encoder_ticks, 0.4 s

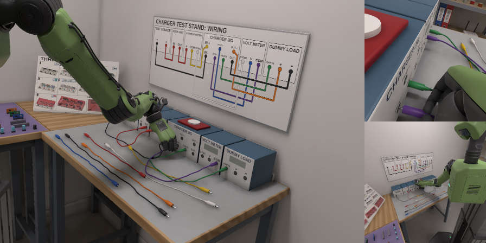R joints 15 35 66 -97 141, 406 -560 21, 25 -23 -94, -85 -52 -10, 0, tips 16 37 106, 19 53 108, 7 45 64, -10 42 57. Torso joints 824. Base. Camera -788 -451 536, 94 -11 -31, -8 -99 11
2221,2450,2797,949,3657,0,16,37,106,19,53,108,7,45,64,-10,42,57,824,0,0,2048

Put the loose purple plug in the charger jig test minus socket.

2260,2454,2735,987,3637,1,19,44,103,21,45,103,7,45,63,-10,43,56,824,0,0,2048
